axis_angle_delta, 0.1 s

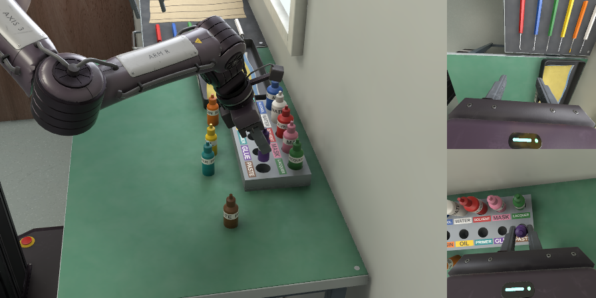R 580 -222 900, 42 -1 -91, 0 -100 0, 23. L 373 332 950, 21 -1 -98, 98 0 21, 60. Base. Camera 383 -1126 1610, 10 78 -62, 99 -13 -1

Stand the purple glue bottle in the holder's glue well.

right position: -0.1 2.1 -0.1; rotation: 0.93 -0.26 0.26 0.2; gripper: 1.9
left position: 0.0 0.0 0.0
base: 0.0 0.0 0.0
